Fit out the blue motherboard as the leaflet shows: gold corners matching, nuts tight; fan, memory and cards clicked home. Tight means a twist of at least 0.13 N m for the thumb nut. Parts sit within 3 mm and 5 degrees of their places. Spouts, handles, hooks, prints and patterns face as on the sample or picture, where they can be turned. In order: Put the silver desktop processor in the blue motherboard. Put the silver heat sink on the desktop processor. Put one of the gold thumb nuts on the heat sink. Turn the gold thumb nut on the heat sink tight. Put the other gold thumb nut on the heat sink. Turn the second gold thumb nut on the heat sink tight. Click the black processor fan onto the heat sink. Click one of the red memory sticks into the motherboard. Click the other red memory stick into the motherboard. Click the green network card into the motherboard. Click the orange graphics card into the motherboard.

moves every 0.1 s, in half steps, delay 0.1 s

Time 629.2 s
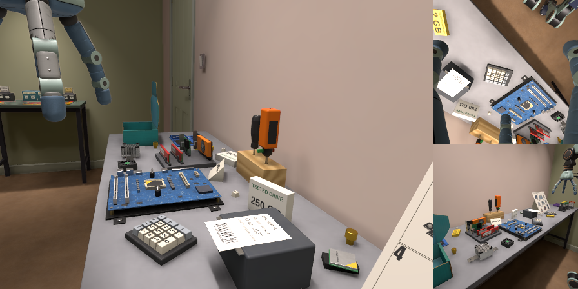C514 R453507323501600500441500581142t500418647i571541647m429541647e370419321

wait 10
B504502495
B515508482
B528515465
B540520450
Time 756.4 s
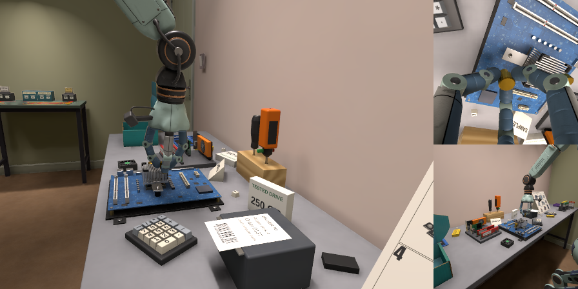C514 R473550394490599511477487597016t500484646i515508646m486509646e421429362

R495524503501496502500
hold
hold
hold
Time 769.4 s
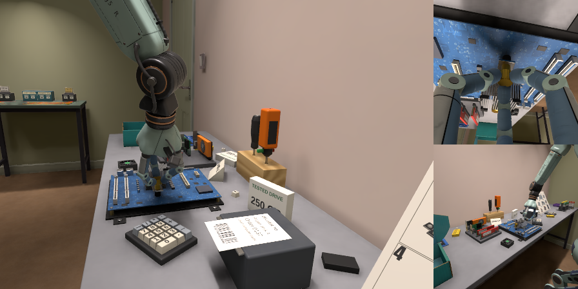C514 R468558394489594533401488500014t500485644i512508644m484506646e425431360

R496498502501492497500t500499500i501501500m499500500
R497494499506454486500
R499488498511414472500
R501490497514396464500
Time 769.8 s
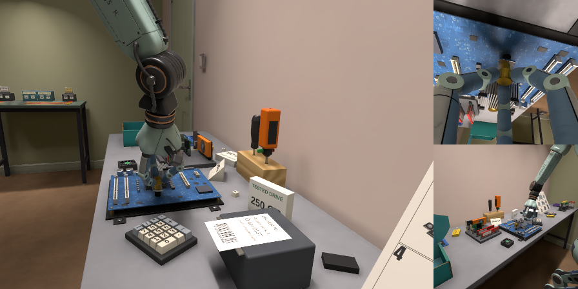C514 R468558394488594533401492487018t500482645i513508645m483506646e425430359

R499496498514396464500
R500500500516394463500t500502500
R500500500516394463500t500499501i502501501m499502500
R500502500514396464500t500498501i503501501
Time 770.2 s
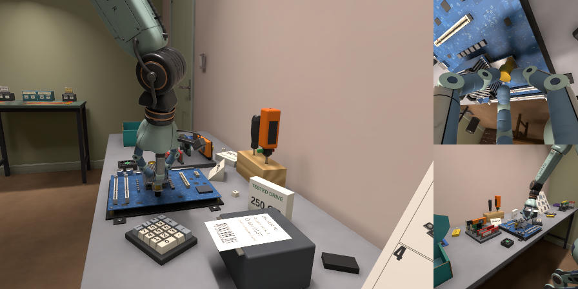C514 R468556394488594532441520421016t500484644i513509645m483506646e424430359

R500500500514396464500
R500500500514394464500
R500500500514396464500
R500500500514396464500t500499501m500501501
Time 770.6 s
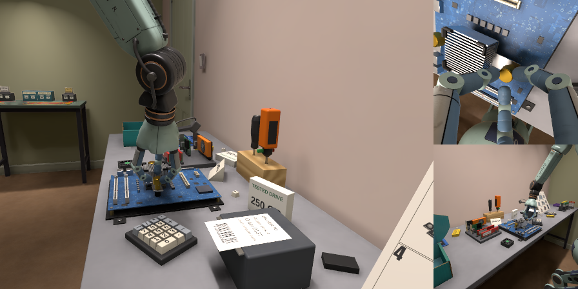C514 R468557394488594532520534408020t500482645i515510645m483508646e424430359

R500500500514396464500
R500500500516394463500
R500500500515394466500
R500500500514394464500t500499500i501500501
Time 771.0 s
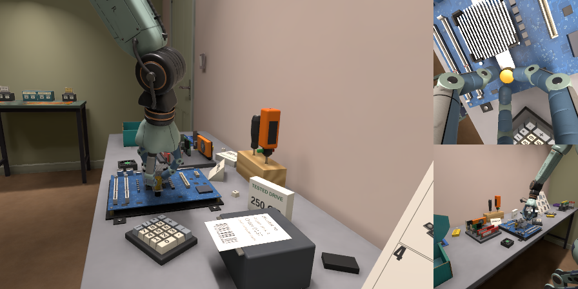C514 R468557394489594532585526455022t500481646i516510645m482509647e423430359

R500500500514396464500i502500501m500501500
R500500500514394464500t500499500
R502500499516392463500t500499500
R500500500514396464500i501501500
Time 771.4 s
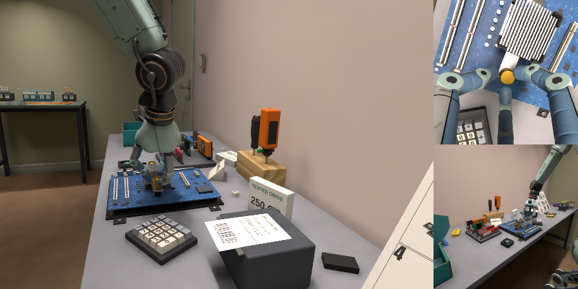C514 R468556394488594532595501533023t500481646i517510646m482510647e424430359

R500500500514396464500
R500500500514394464500
R500502500514396464500
R500500500514396464500
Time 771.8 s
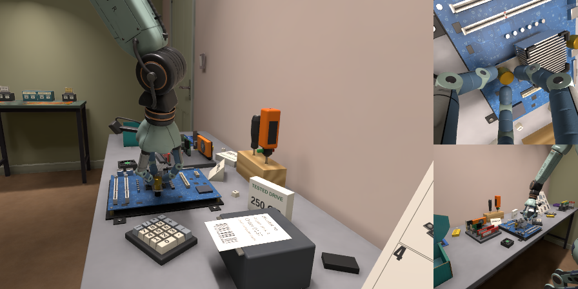C514 R468556394488594532550477583024t500480646i518510646m482510647e424430359

R500500500514394464500
R501502502514394464500
R499506503514394464500
R497510504516392463500
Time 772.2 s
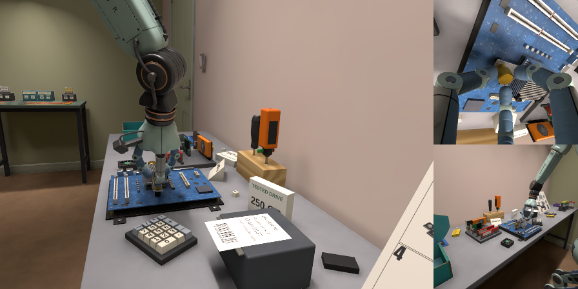C514 R468557394488594532462466586025t500480646i518510646m482510647e424430359

R497512504515400466500
R499508503507440479500
R501504502503478492500
hold
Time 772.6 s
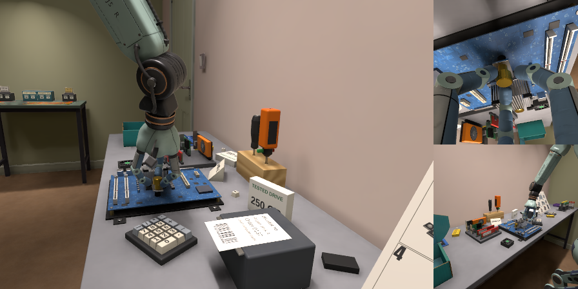C514 R468559395488594532411475539025t500480646i518510646m482510647e425431360

R500500500500500500500
R500500500499506503500t500504500i496498500m504498500
R498500501495540513500
R500500500490578525500t500499500i496498500
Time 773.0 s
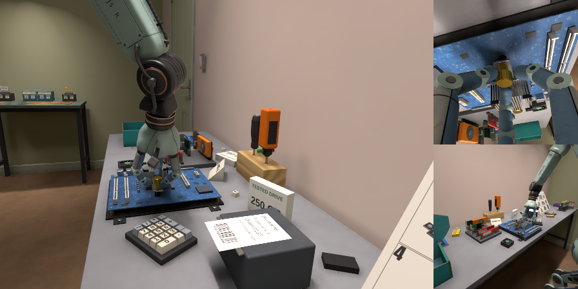C514 R468559395488594532411475539023t500480646i517510646m483510647e425431360

R497500499487594533500t500505498i494497497m507496496
R497500499487598533500t500513494i486491491m516490490
R500500500487598533500t500521489i479488485m524485483
R500500500487596533500i479488485m523484482
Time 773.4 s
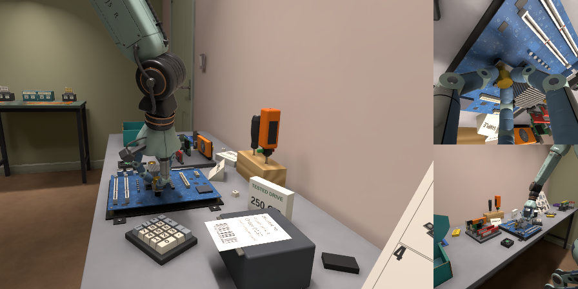C514 R468559395489594532460466585017t500482646i513508645m486510646e425431360

R499498498486598536500m522483483
R499498498488598535500m521483484
R497498499488600535500i478488484m520483485
R496498497488598535500
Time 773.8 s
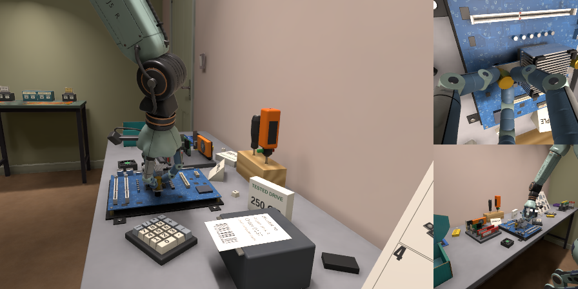C514 R468559395489594532535473590015t500483645i514507646m489510644e425431360

R496498497488596535500i476490484m518482487
R496498497488598535500m516480487
R496498497486598536500
R496500497486598536500i474492483m515478487
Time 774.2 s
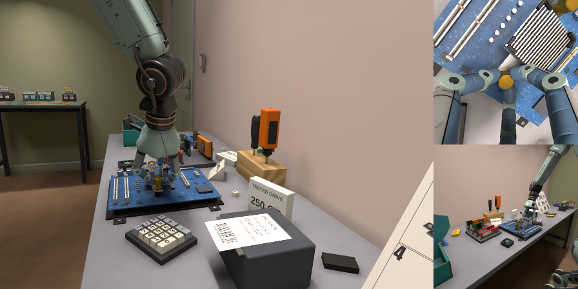C514 R468559395489594532590496543015t500484645i515505645m490512644e425431360

R496500497488600535500
R495500498488600535500i474493484m513477488
R495498498489600537500
R495498498489598537500i474495484m512475488
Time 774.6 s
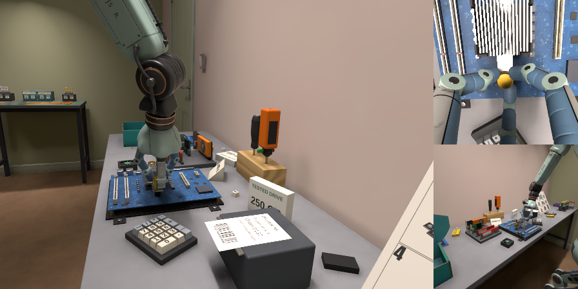C514 R469559395490594532593520470015t500483646i514505645m491512644e425431360

R495500498489598537500
R496500500488596535500t501519488i475496485m512475487
R494500501488596535500
R493500499488596535500t501520488i478496488m515476485
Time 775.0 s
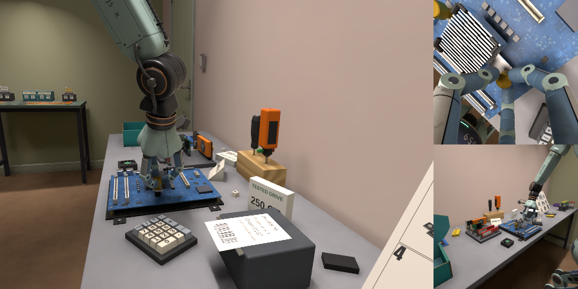C514 R469559395489594532542534416015t500482646i512505643m488510645e425431360

R491500500489598537500t501519489i480495489m518477484
R492502502486598536500t501518490i482492489m521482483
R492504502486596536500t501516491i483489489m525488484
R492506502488598535500t500510495i484484487m522504490
